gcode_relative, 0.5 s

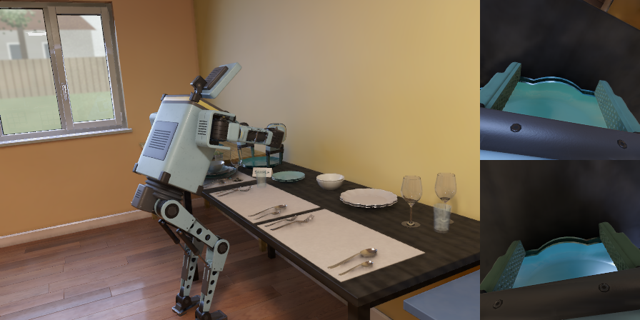R 615 -48 38, 1 11 -99, -100 7 -1, 91. L 633 243 39, 0 -10 -99, 100 -5 0, 90. Base. Camera -987 -1770 566, 60 77 -21, 78 -62 -7

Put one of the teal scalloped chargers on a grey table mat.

T1 G91 G1 X-3.1 Y-9.6 Z49.0 A-0.1 B0.0 C-0.9 S90.3
T2 G91 G1 X-1.6 Y-11.0 Z48.5 A0.0 B0.0 C0.6 S90.0
